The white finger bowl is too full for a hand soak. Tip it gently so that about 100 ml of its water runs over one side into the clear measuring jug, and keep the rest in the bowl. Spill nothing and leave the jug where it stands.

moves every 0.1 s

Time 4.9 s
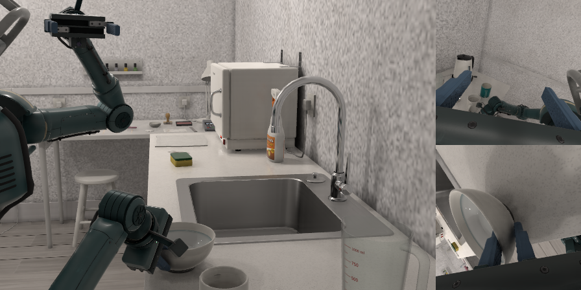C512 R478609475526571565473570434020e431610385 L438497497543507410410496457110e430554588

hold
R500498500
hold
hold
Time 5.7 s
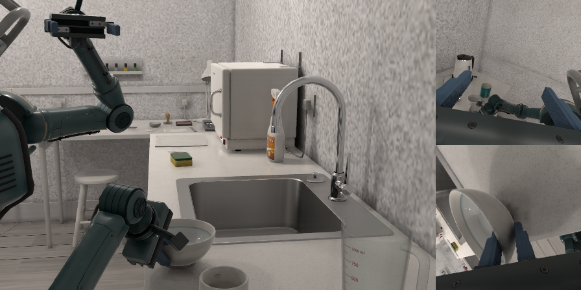C512 R479605474525572564473569433020e434608386 L438497497543507410410496457110e430554588

R506466497503505499500
R511461495502509499500
R516460492501511500500e522485510
R522460489501513500500
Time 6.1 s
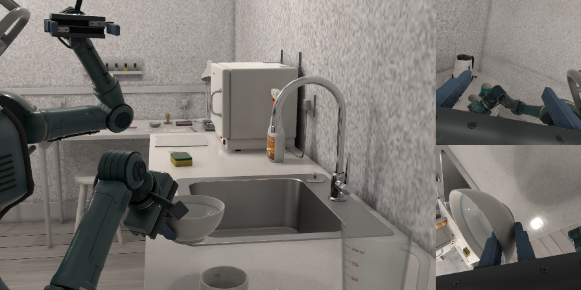C512 R483590472533573561465569436020e443602389 L438497497543508410410496457110e430554588

R527463486502513500500
R532465483502513499500
R536469481501514499500
R537474480500514500500e515481504
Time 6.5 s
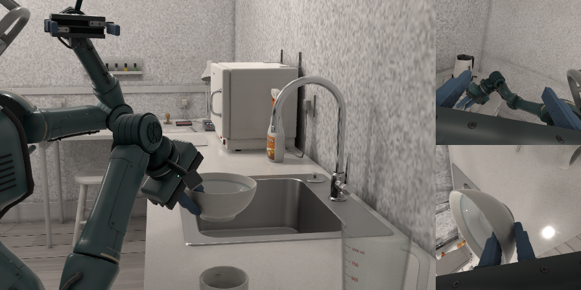C512 R497575465544573552452568445020e452591391 L438497497543507410410496457110e430554589

R538479479501513500500e512484504
R541481478501513499500e510484502
R542484477500513499500e508484501
R542487477500514499500
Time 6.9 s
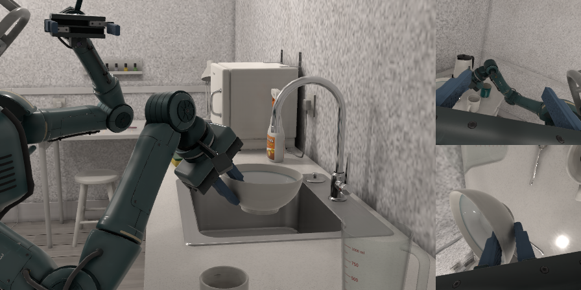C512 R515568456551575542440566455020e457583394 L438497497543508410410496457110e430554588

R541491478500513499500
R541492477500513498500
R537494479500512498500
R533496481500511498500
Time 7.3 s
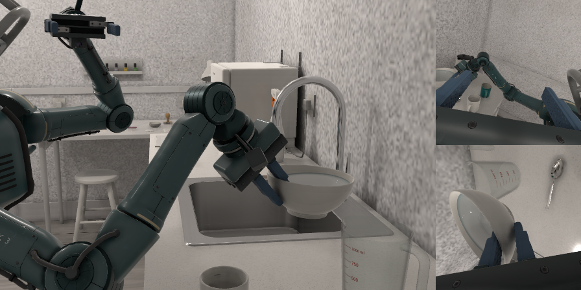C512 R534566447558576530432565467020e461576395 L438497497543508410410496457110e430554589

R529498484500509498500e505493506
R523498487501507498500
R516498491501505498500
R509497494500503498500
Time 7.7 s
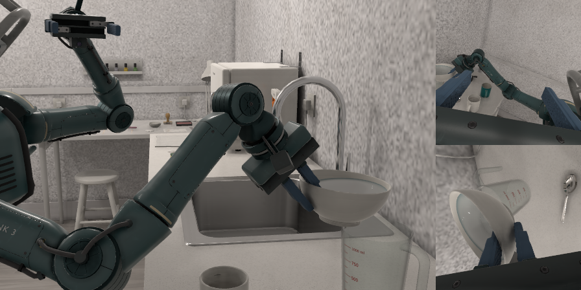C512 R544566441560576523428565475020e463573398 L438497497543508410410495457110e430554588

R503498498
hold
hold
R499497500501500497500
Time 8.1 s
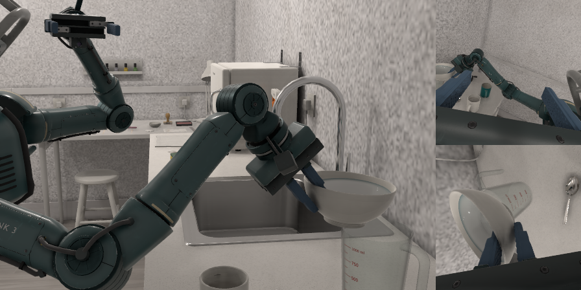C512 R545566441561576522428565476020e463572398 L438497497543508410410496457110e430554588

hold
R500497500
hold
R499497501500500499500
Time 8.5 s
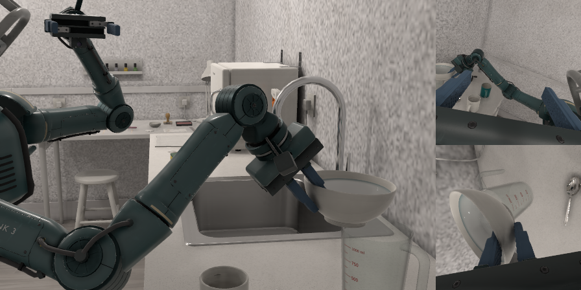C512 R546566441561576522428565476020e463572398 L438497497543508410410496457110e430554588

R499497500500500500500
R499497500499500501500
R498497500499501503500
R498496500499501504500
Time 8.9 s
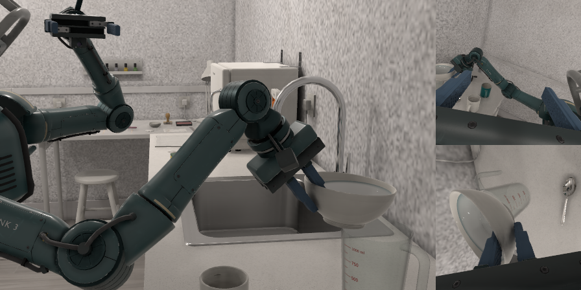C512 R545566440558579520425561475020e464570399 L438497497543508410410496457110e430554588

R499496500499500504500
R499495500499500504500
R499495500499500504500
R499494500499500503500
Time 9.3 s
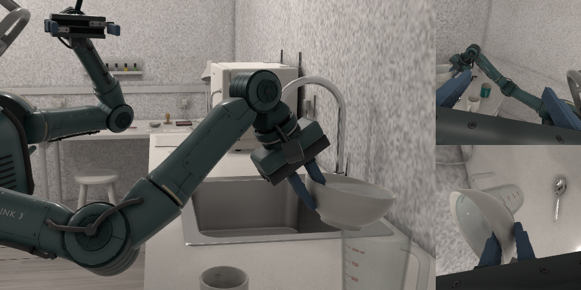C512 R545565440550585518420553474020e466565402 L438497497543508410410496457110e430554588

R499494500499500502500
R499494500499500501500e503488501
R499495500500500501500e502488498
R500496500500501500500
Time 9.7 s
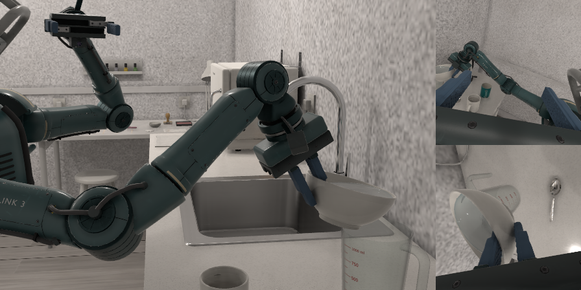C512 R545564440545588516417548473020e466560403 L438497497543507410410496457110e430554589

R500496500500500500500
R500495500500500500500
R499495500500500500500
R499496500500500500500
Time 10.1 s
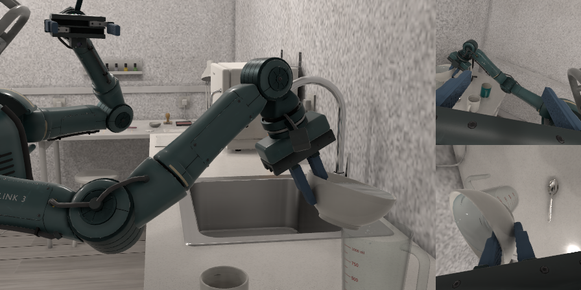C512 R545564440543589515415546472020e467558404 L438497497543507410410496457110e430554589

R500496501500500500500
R500496501500500500500
R500496500500500500500
R499496500500500500500
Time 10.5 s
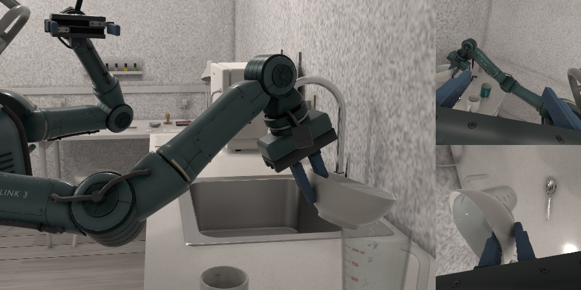C512 R545563440540590515414543472020e467556406 L438497497543508410410496457110e430554589

R499496500500500500500
R500495500500500500500
R500495500500500500500
hold
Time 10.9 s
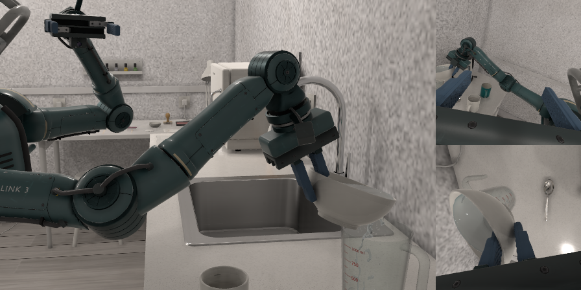C512 R545562440538591514413540472020e467554407 L438497497543508410410496457110e430554589

R500497500500500499500
R500497500
R500496500500500500500
hold
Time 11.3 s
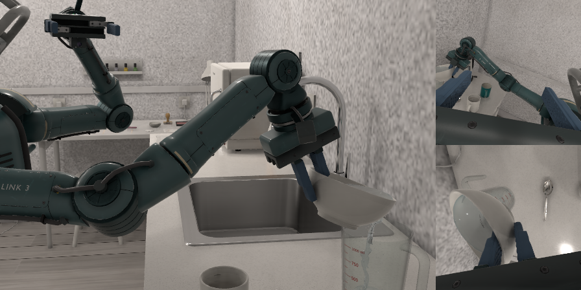C512 R545562440537592513412539471020e468553408 L438497497543508410410496457110e430554589

hold
hold
hold
R500497500500500499500
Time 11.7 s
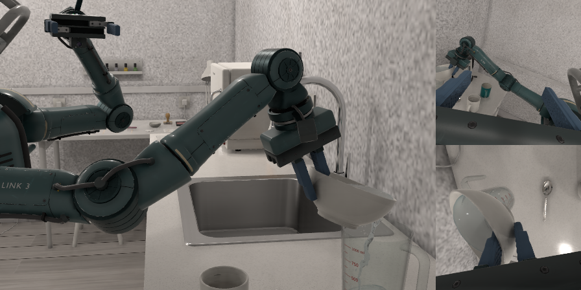C512 R545562440536592513412539471020e468553408 L438497497543508410410496457110e430554589

hold
hold
R499498501
hold
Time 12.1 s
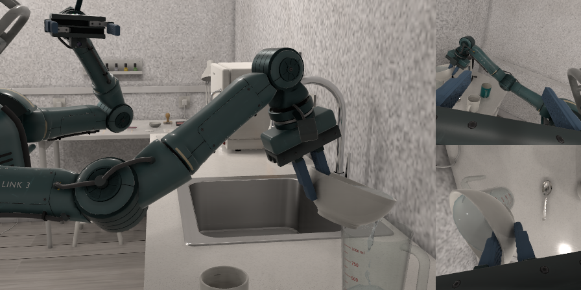C512 R545562440536592513412538471020e468553408 L438497497543508410410496457110e430554589

hold
R500497500
hold
hold
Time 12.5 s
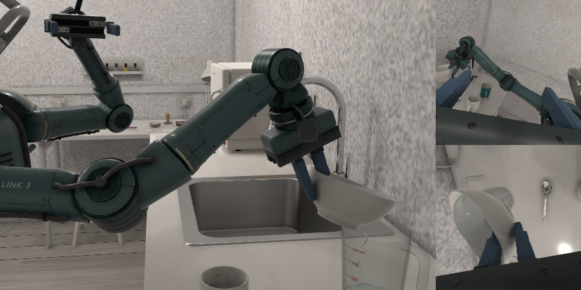C512 R545562440536592513412538471020e468553408 L438497497543508410410496457110e430554589

hold
hold
hold
hold
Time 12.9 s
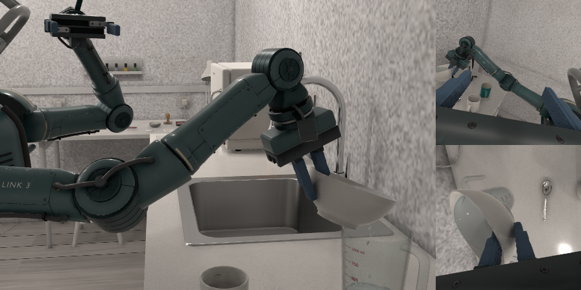C512 R545562440536592513412538471020e468553408 L438497497543508410410496457110e430554589

hold
R500499500501500495500
R499501500503500492500
R499504499504500489500
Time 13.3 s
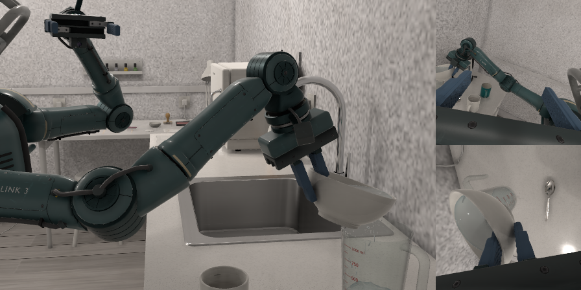C512 R545563441541590514414543472019e467556405 L438497497543507410410496457110e430554589

R500506500504500487500
R501506500505500487500
R501505501505500487500
R500504501504500487500
